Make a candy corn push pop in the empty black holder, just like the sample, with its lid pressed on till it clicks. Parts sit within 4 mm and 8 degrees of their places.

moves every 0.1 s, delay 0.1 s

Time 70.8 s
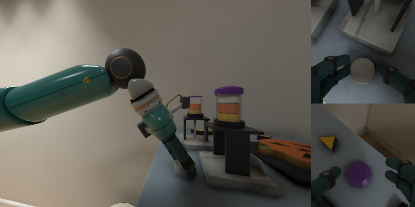C500 R645525314552583520551489415071t500456646i512544646m488543647e632444238 L517534316552583519519511402038t500528645i512472646m488472646e415508302 E499500

Lt500499500i500501500m500501500
Lt500496499i500503500m500503500
L500498500t500494498i500504499m500504499
L500487501500499500500
L501473501500498500500t500495499i500503499m500506499
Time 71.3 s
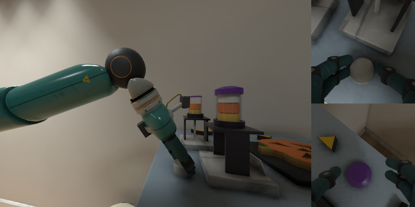C500 R645525314552583520551489415071t500456646i512544646m488543647e632444238 L517532316552583520519511403032t500524644i512477646m488473646e415507303 E499500

L502461502500496500500i500502500
L503454505500493500500
L505451509500491500500m500507498
L508450512500490501500t500495499i500501500
L510452516500490501500
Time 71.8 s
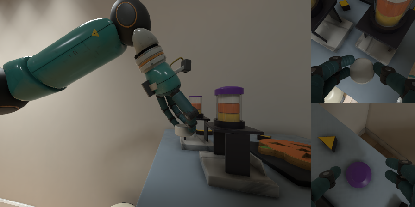C500 R645525314552583520551489415071t500456646i512544646m488543647e632444238 L519507320548584526532511406031t500524645i512479645m488474646e423491309 E499500

L512454521500489500500
L515458526500488500500t500496499m500506499
L517462529501488500500
L520467533501489500500t500497499i500499500m500505499
L522472537500489500500e533476501
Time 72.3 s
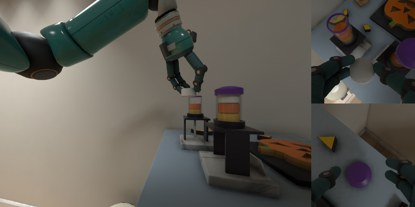C500 R645525314552583520551489415071t500456646i512544646m488543647e632444238 L527485334541584536551511415031t500524645i512479645m488473646e438473313 E499500

L523478540500490500500e534480499
L524486541501491500500m500506499
L522497538501492500500t500496499m500507499
L519506533501494500500i500501500
L513514523501496500500
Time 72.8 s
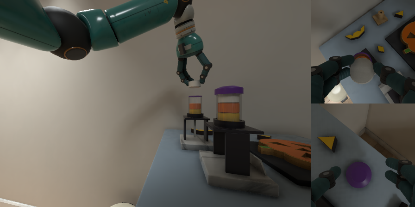C500 R645525314552583520551489415071t500456646i512544646m488543647e632444238 L539480354535584541564511424031t500524645i512478645m488474647e455465311 E499500

L506517512
L502512505
Lt500497500i500499501m500505499
hold
Lt500498500
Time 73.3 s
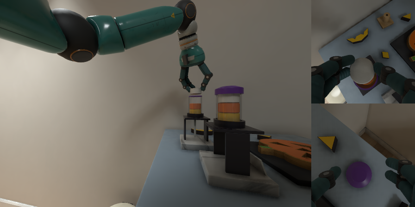C500 R645525314552583520551489415071t500456646i512544646m488543647e632444238 L541484358534584542565511425032t500525645i512478646m488474647e457467311 E499500

L499501499i500499500m500504499
L498503497t500499500i500498500m500503499
L497505494
L497506494m500502499
L497507495i500499500
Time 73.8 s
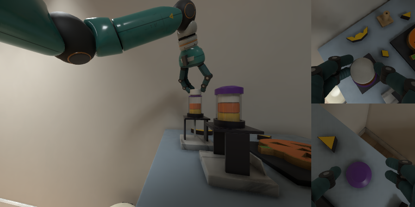C500 R645525314552583520551489415071t500456646i512544646m488543647e632444238 L540486356534584543565511425033t500525646i512476646m488474647e454469312 E499500

L498508497t500499499m500502500
L500508499m500503500
L500506500t500498499
Lt500496499i500502500m500505499
Lt500495499
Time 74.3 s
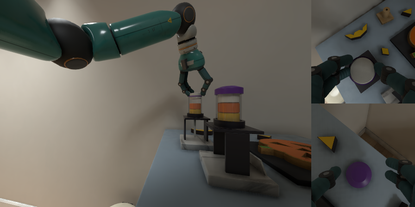C500 R645525314552583520551489415071t500456646i512544646m488543647e632444238 L540489355534584543565511425033t500525645i512476646m488474647e453471312 E499500

hold
Rt500503500i500496500m500497500 Lt500497499m500504499
R499503501i500497500m500498500 Lt500499500i500499500m500501500
R499505501i500497500m500497500 Lt500501500i500498500m500499500
R499507501t500503500i500498500m500497500 Lt500503500i500496500m500498500
R499508502t500501500i500499500m500499500 L500498500t500504500i500495500m500497500
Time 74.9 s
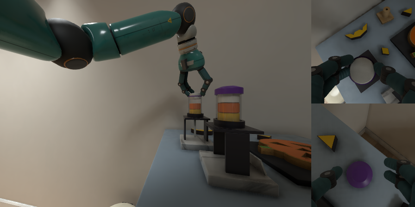C500 R645527315552583520551489415065t500459646i512541646m488541647e633445239 L540489355534584542565511425035t500526645i512476646m488473647e453471312 E499500

R499509502m500499500 L498488499t500505500i500495500m500495500
R499509501 L494475497t500512500i500488500m500488500
R499508500 L483467491t500512500i500488500m500490500
R499508500 L473465484t500509500m500493500
R499507501 L465469479e473493501
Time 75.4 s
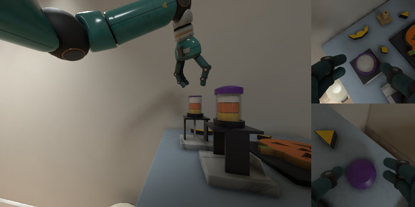C500 R645532315552583520551489415064t500459646i512540646m488540647e633447241 L533477351534584543565511425060t500539646i512463646m488462647e448464312 E499500

R500506501 L460475477500500500500e468495500
R500506500500501500500 L457481477e460492498
R500506499 L457485475e454484494
R500506499 L456494474e451486491
R500502500 L459499475e454492489
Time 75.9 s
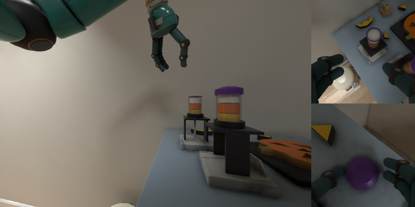C500 R645535315552583520550489414064t500459646i512540646m488540647e634449242 L510467338535583543565512425062t500540646i512461646m488461647e426459310 E499500

R500502500 L468513481
L479520488
L490516495
L497505499
Rt500499500
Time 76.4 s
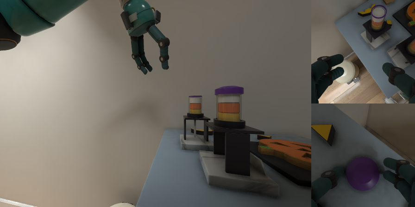C500 R645535315552583520550489414063t500459646i512540646m488540647e634449242 L500473332535584543565512425062t500540646i512461646m488461647e415462308 E499500

R500501500
Rt500504500i500496500m500496500
Rt500505500i500495500m500495500
Ri500495500m500495500
Rt500505500i500495500m500495500
Rt500505500i500495500m500495500
Rt500501500i500499500m500499500
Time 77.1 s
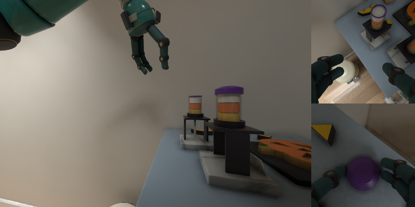C500 R644535315552583520550489414051t500465646i512533646m488533647e634449242 L500473332534584543565511425062t500540646i512461646m488461647e415462308 E499500

Rt500505499i500497499m500496499
Rt500507499i500496500m500495499
R500498500
R500487501500499500500t500507499i500496500m500494499
R497473502500497500500i500497499m500492499
R488463505500494500500i500497499 L500500499
R478458509500491500500m500493499
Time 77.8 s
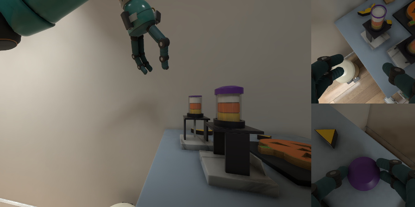C500 R643527316551583521553489416045t500468645i512528646m488533647e633445239 L500473332534584543565511425062t500540646i512461646m488461647e415462308 E499500

R470460512500488500500t500505499i500500501e499498494
R465465514500487500500t500504499m500494499
R461469516500486500500
R459472517499485500500t500503500i500501500m500495500
R457475518500484500500
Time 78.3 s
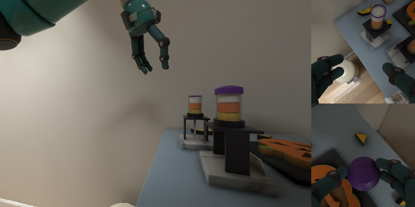C500 R625508323545583533571489431045t500468645i512528646m488533647e633447240 L500473332534584543565511425062t500540646i512461646m488461647e415462308 E499500

R456477518500484500500t500502500i500501500
R456478518500483500500i500501500m500495499
R456479519500483500500i500501500m500496499
R455481519500483500500i500502500
R454483519500483500500
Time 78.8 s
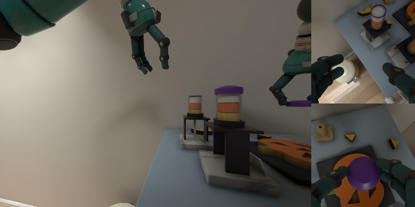C500 R601495333533583545589488456047t500467646i512529646m488533647e634458257 L500473332534584543565511425062t500540646i512461646m488461647e415462308 E499500

R454484519500483500500i500501500m500495499e488516541
R454484519500483501500t500504499i500499500m500494499e484512540
R453485519500483501500t500505499i500498500
R452487519500484500500m500494499
R453489519501485500500
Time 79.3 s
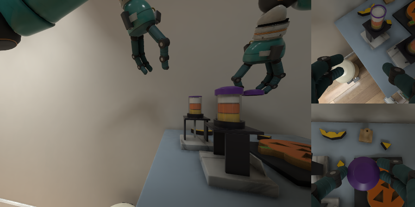C500 R575487344517583552598488487046t500467646i512529646m488533647e624466280 L500473332534584543565512425062t500540646i512461646m488461647e415462308 E499500

R453490520501485500500
R452492520500486500500t500504500m500495500
R452494519500488500500t500503500i500501500
R456498518500490500500
R462503515501492500500t500502499m500496499
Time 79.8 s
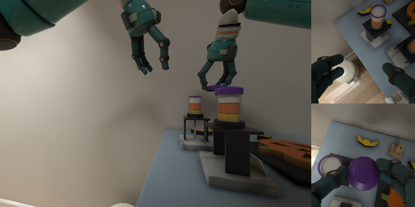C500 R549483354504583555599488512046t500467646i512528646m488533647e607468298 L500473332534584543565511425062t500540646i512461646m488461647e415462307 E499500

R473509511501495501500i500502500
R483511507500497501500t500502499
R493508503500499500500i500501500m500495499
R498503501t500506499i500498500m500493499
Rt500507499i500496500
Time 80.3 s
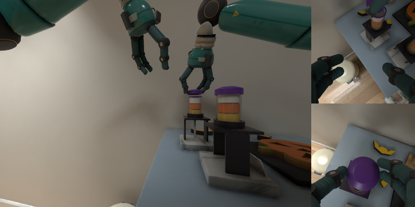C500 R539486359500583555598488518047t500467645i512530646m488533647e602470302 L500473332534584543565511425062t500540646i512461646m488461647e415462307 E499500

Rm500492499
R500500499m500493499
R500501496t500504499i500501500m500494499
R500502492t500503499i500502500m500495499
R499504491t500502500i500503500
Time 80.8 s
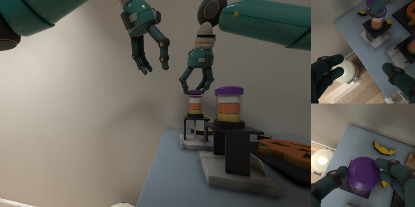C500 R539487358500583555598488518045t500468645i512527646m488533647e602470301 L500473332534584543565511425062t500540646i512461646m488461647e415462307 E499500

R499505492t500502500m500496500
R500507495
R500507498t500504499i500499500m500494499
R500505500t500505499
hold
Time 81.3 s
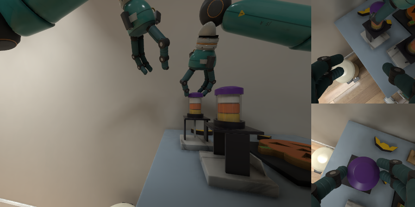C500 R539490355500583556598488518046t500467646i512529646m488533647e603471301 L500473332534584543565511425062t500540646i512461646m488461647e415462308 E499500

Rt500504499m500495499
hold
Rt500502500i500501500m500496500
Rt500501500i500501500m500499500
R500499500t500499500m500501500
Rt500498500i500502500m500502500
R500498500t500497500i500504500m500503500
R500496500t500497500m500503500
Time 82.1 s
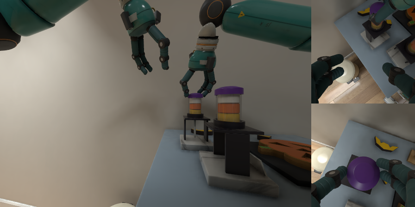C500 R539490355500583555598488518049t500466645i512529646m488535647e603471301 L500473332534584543565511425062t500540646i512461646m488461647e415462308 E499500

R500494500i500505500m500501500
R500491500i500504500e501492499
R500489500e500488499
R500492500i500502500e500491499
hold
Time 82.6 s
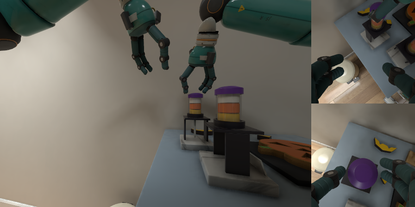C500 R538485355500583555598488518055t500463645i512535646m488536647e603467301 L500473332534584543565511425062t500540646i512461646m488461647e415462308 E499500

hold
hold
R500500501496501501500t500504500i500496500m500495499
R500499501492503501500t500512500i500488500m500487499e494492503
R500499501490503501500t500512500m500488500e494486502
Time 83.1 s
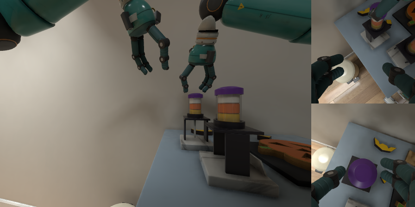C500 R538485355500585552598490517052t500465646i512534646m488534647e602466301 L500473332534584543565511425062t500540646i512461646m488461647e415462308 E499500

R501499501490503500500t500512500i500488500m500488500e495484501
R501499501491504500500t500512500i500489500m500488500e495485501
R500500501491504501500t500512500i500489500m500488500
R500501501490503501500t500506500i500495500m500495500e493490502 Le500500500
R500502501490503501500t500508497i500494498m500494498e493488501
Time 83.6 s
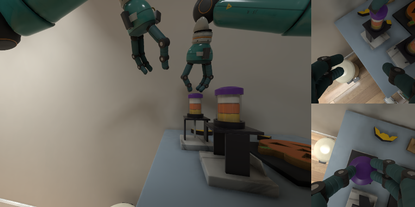C500 R539486355501593536599494512015t500484646i512516646m488516647e598459302 L500473332534584543565511425062t500540646i512461646m488461647e415462308 E499500

R501499501491503501500t500503500i500497500m500497500e494487500
R501500500490503501500t500503500i500496500m500496500e492487501
R500500501490504501500
R500501501491504501500t500505498i500496499m500496499e491494503
R500501501491503500500t500514494i500490496m500490496e491492502
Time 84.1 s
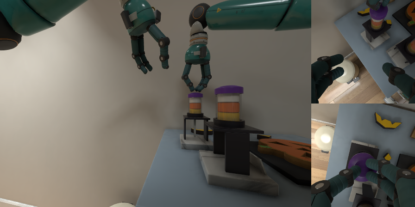C500 R539485355501598518600498507005t500488645i512512646m488511646e594453303 L500473332534584543565511425062t500540646i512461646m488461647e415462308 E499500

R500500501490503500500t500502500i500499500m500498500e490489501
R500501501490503501500t500495502m500502501e489490502
R501501501491503501500i500504502
R501500501495502500500m500503501
R500500500i500501501
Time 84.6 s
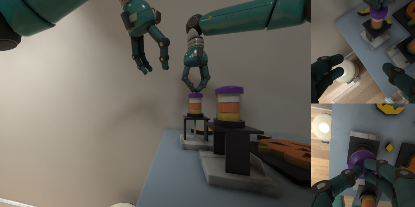C500 R539486355500600500600500502003t500489645i512510646m488509646e589450305 L500473332534584543565511425062t500540646i512461646m488461647e415462308 E499500

R500500500500500500500
R500500500
R500501500
R500507500
R500512500
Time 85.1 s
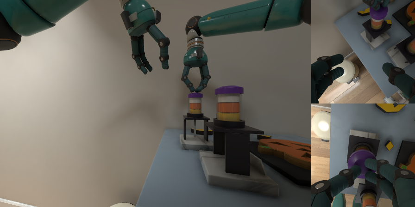C500 R539486355500600500600500502005t500488645i512511647m488510646e589450305 L500473332534584543565511425062t500540646i512461646m488461647e415462308 E499500

R500517500
R500522500t500500501
R500522500t500501500i500499500m500499500 L500501502
Rt500504499i500496499m500496499
Rt500508497i500493498m500493498
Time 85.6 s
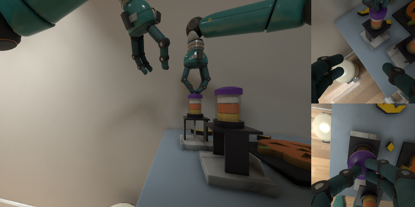C500 R539487356499600502600501501005t500489644i512511646m488511645e590451305 L500473332534584543565512425062t500540646i512461646m488461647e415462308 E499500

Rt500511496i500490497m500490497
R502519500t500511496
R503508501t500497501i500504502m500505502
R503496501t500475505i500525505m500525505
R503482499503500499500t500464505i500533505m500533505
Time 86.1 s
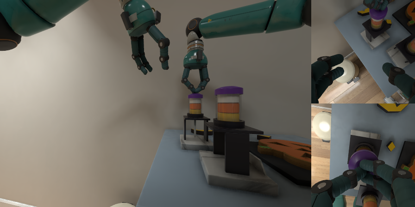C500 R539487355500600500600500502000t500494641i512504643m488505643e589451305 L500473332534584543565511425062t500540646i512461646m488461647e415462308 E499500

R503469495508500500500t500467503i500530503m500529503e508478488
R507469488513500500500t500479500i500522499m500522499e520474480
R511477482515500500500m500512499e529481476
R515487478516501500500i500507499e535493475
R516494476515500500500e535499474
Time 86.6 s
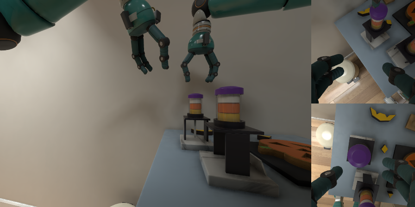C500 R542475350500598520600499501067t500456646i512541647m488541647e601442295 L500473332534584543565511425062t500540646i512461646m488461647e415462308 E499500

R515496476514500500500
R514496478511500500500
R509498487506500500500
R503500496
hold
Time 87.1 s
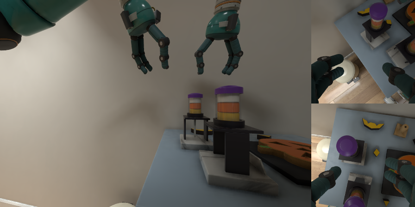C500 R549473340501592540600499501069t500456645i512543647m488542647e612442285 L500473332534584543565511425062t500540646i512461646m488461647e415462308 E499500

hold
hold
hold
hold
hold
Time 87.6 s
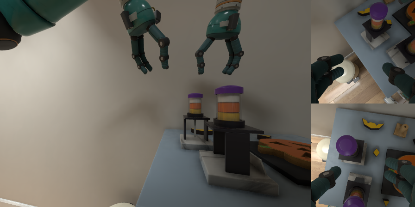C500 R549473340501592539600499501069t500456645i512543647m488542647e612442285 L500473332534584543565511425062t500540646i512461646m488461647e415462308 E499500

hold
hold
hold
hold
hold
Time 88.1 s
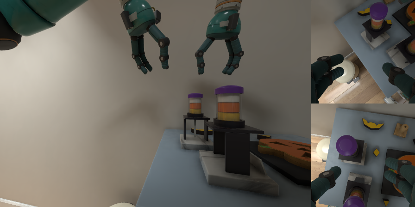C500 R549473340501592539600499501069t500456645i512543647m488542647e612442285 L500473332534584543565511425062t500540646i512461646m488461647e415462308 E499500

done
